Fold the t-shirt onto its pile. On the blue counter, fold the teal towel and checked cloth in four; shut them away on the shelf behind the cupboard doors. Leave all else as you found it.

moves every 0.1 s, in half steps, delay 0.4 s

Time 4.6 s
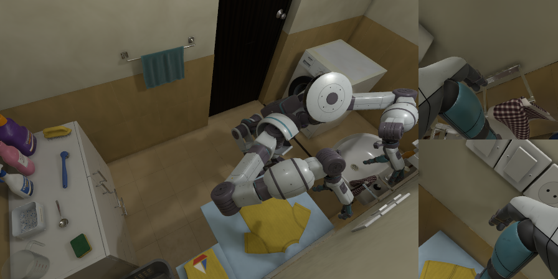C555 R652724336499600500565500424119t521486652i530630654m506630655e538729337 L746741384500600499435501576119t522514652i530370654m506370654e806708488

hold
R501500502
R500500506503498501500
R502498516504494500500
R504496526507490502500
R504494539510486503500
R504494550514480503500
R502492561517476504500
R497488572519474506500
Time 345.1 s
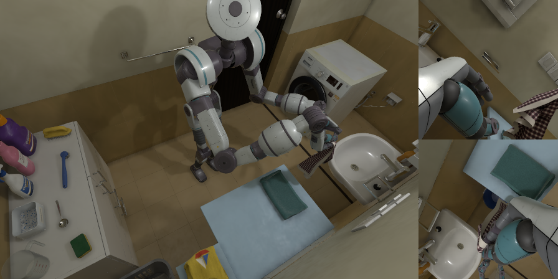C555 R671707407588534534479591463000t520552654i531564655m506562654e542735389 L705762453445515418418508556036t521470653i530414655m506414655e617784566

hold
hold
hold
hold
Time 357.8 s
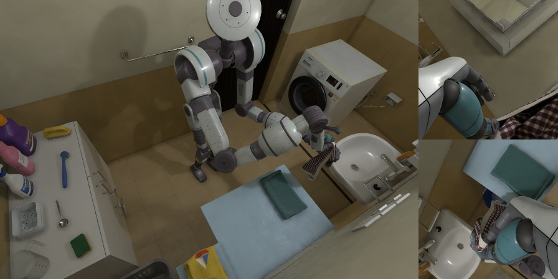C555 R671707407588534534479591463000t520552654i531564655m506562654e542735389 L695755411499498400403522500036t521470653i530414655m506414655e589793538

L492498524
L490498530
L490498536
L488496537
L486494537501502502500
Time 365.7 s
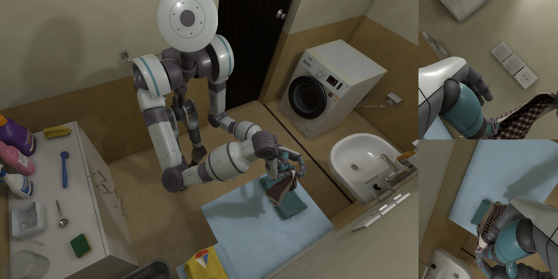C555 R611707366591534524475591466000t520552654i531563655m506562654e480735362 L628740377488499401403522512036t521470653i530414655m506414655e537794510

hold
hold
hold
hold
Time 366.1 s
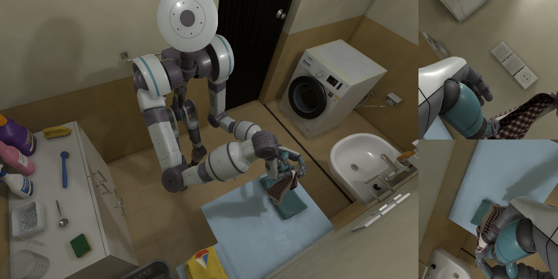C555 R611707366591534524475591466000t520552654i531563655m506562654e480735362 L628740377488499401403522512036t521470653i530414655m506414655e537794510

hold
hold
hold
hold
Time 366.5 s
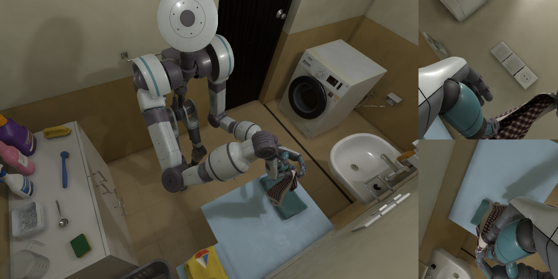C555 R611707366591534524475591466000t520552654i531563655m506562654e480735362 L628740377488499401403522512036t521470653i530414655m506414655e537794510

hold
hold
hold
hold
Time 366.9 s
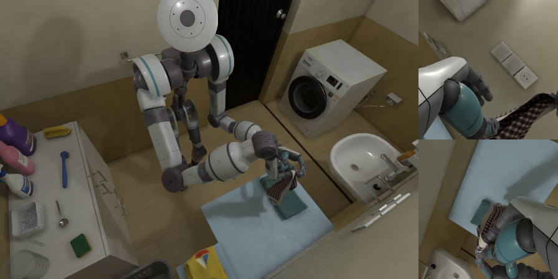C555 R611707366591534524475591466000t520552654i531563655m506562654e480735362 L628740377488499401403522512036t521470653i530414655m506414655e537794510

hold
hold
hold
hold
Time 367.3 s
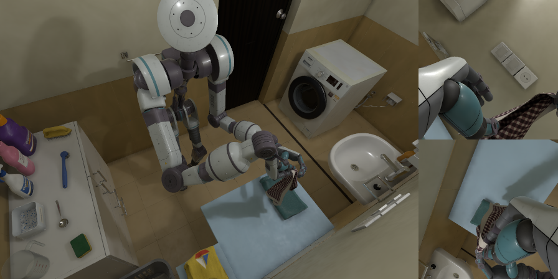C555 R611707366591534524475591466000t520552654i531563655m506562654e480735362 L628740377488499401403522512036t521470653i530414655m506414655e537794510

hold
hold
hold
hold
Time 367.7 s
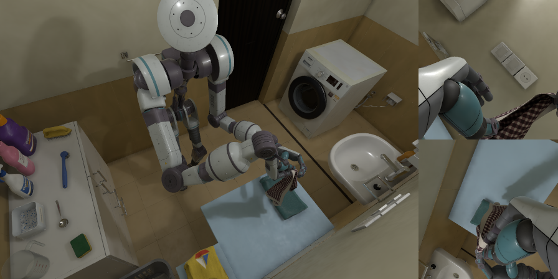C555 R611707366591534524475591466000t520552654i531563655m506562654e480735362 L628740377488499401403522512036t521470653i530414655m506414655e537794510

hold
hold
hold
hold
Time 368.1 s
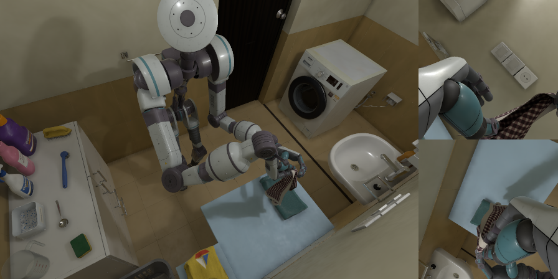C555 R611707366591534524475591466000t520552654i531563655m506562654e480735362 L628740377488499401403522512036t521470653i530414655m506414655e537794510

hold
hold
hold
R495500498497496503500 L496504506500498500500
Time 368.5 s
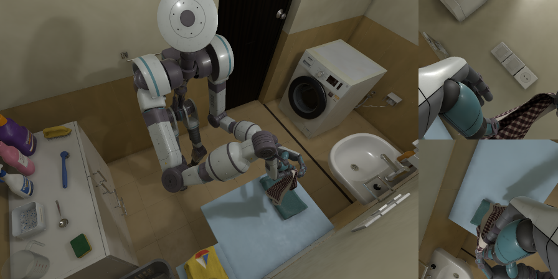C555 R611707366591534524475591466000t520552654i531563655m506562654e480735362 L628740377488499401403522512036t521470653i530414655m506414655e537794510

R489498493491490505500 L492510512
R481496490488484507500 L488514519500496500500
R477496490485480510500 L484518525500494500500
R474498488482476513500 L481522529500494500500
R474498487480476514500 L480524531498494501500
R474496487479474512500 L482526530498494501500
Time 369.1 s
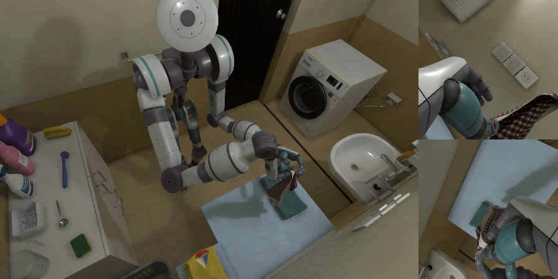C555 R609707366589537527475589461000t520552654i531563655m506562654e480734361 L627742379489499401403522511036t521470653i530414655m506414655e535794510

R472496489479474512500e477462472 L481526529500496500500
R472496487478474515500e469446465 L480526527
R474496487478474515500e466436461 L479528525503502501500
R474496487480474514500e468440467 L482526520503508503500
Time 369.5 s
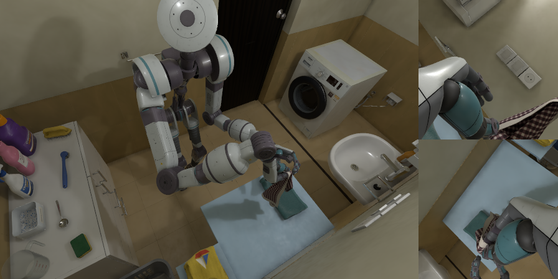C555 R604707364580549535475580445000t520552654i531563655m506562654e476728357 L624746385493498400403521506036t521470653i530414655m506414655e528795515

R472498487480474514500e467442470 L483526513503512503500
R474496488480474514500e466436472 L489520504503514503500
R474496488480474514500e472444476 L491516499503514503500
R474496488479474512500e479460484 L493512498505516502500
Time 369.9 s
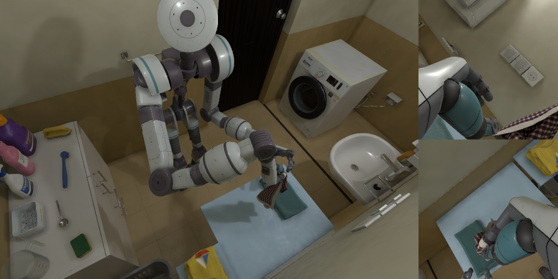C555 R598707361568562540480567429000t520552654i531563655m506563654e470718350 L620752390494500400402521506036t521470653i530414655m506414655e523795523

R472500489480476514500e482472487 L491518499506516504500
R472494489479476512500 L493512498505514502500
R473496491480474514500 L493514498505514502500
R473500491480474514500 L493516498505514502500
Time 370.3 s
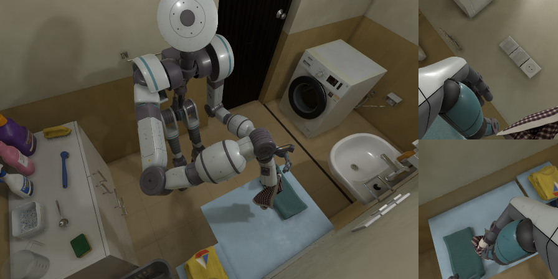C555 R592707359554574540489554417000t519552654i531563655m506563654e464706344 L617755391484501401403519516036t521470653i530414655m506414655e531793533

R475498490478474515500 L493514498504516505500
R476498492477474513500 L493514498504516505500
R476498492479474512500 L493514498505514502500
R473498491480474514500 L493516498505514502500
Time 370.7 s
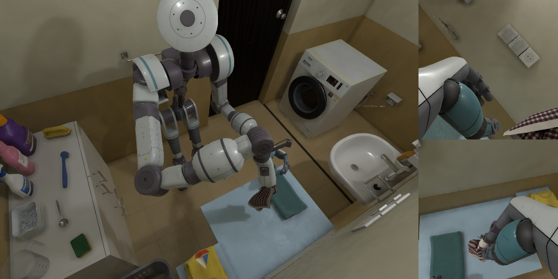C555 R585708357540584537500540408000t519552653i531563655m506563654e461700342 L615759391474505404405516526036t521470653i530414655m506414655e542791541

R471496492480474514500 L493514498503514503500
R474498493480474514500 L493514498503514503500
R474500493479474512500 L493514498505514502500
R473500491479474512500 L492514497505516502500
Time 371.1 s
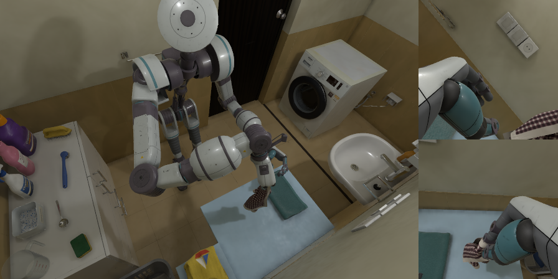C555 R580708355526592528514525404000t519552653i531563655m506563654e457695341 L613762390464507407408513536036t521470653i530414655m506414655e555787549

R474500493480476514500e474474495 L493514498505516502500
R476498492482476513500e477472496 L494514500506514504500e577450518
R477498496483478511500 L496514500505512502500e547468506
R480504497486482509500 L493512498503510503500e518490497
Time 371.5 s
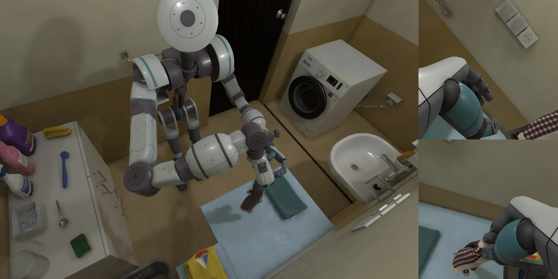C555 R573708352513598517530512405000t519552653i531563655m506563654e453691339 L611764390455508411412510546036t521470653i530414655m506414655e571779555

R485498495489488506500 L497504497501508502500e502502495
R492498497495492504500 Le493508494
hold
hold
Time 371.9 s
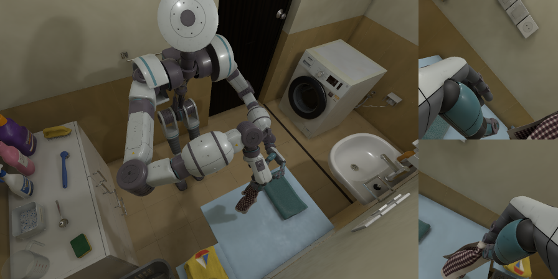C555 R568708351502600504544503410000t519552653i531563655m506563654e448686338 L609767390446510416416506554036t521470653i530414655m506414655e586770559

R501500502
hold
hold
L498502501
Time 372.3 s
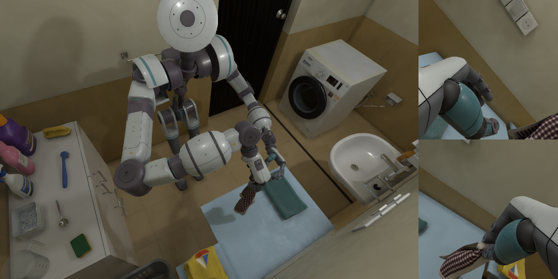C555 R566708350500600500549500413000t519552653i531563655m506563654e447685338 L609767389444509418418505557036t521470653i530414655m506414655e586770558

R500500500498500501500 Le500500500
Le500500500
Le500498500
Le500500500
